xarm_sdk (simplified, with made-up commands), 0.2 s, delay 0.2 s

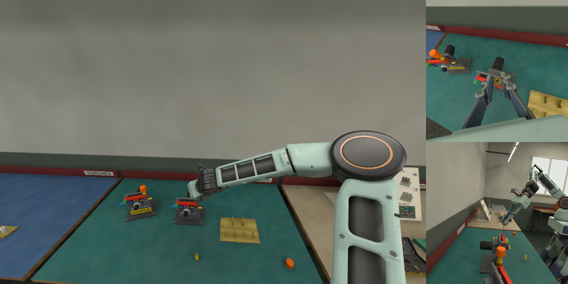R 498 340 247, 51 39 -77, 62 -79 0, 20. Base. Camera 10 153 770, 88 18 -44, 20 -98 0
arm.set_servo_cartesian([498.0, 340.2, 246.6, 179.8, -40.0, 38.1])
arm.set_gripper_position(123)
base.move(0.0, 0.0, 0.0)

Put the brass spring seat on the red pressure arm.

arm.set_servo_cartesian([499.6, 340.3, 241.5, 179.7, -40.1, 38.1])
arm.set_gripper_position(55)
base.move(0.0, 0.3, 0.0)
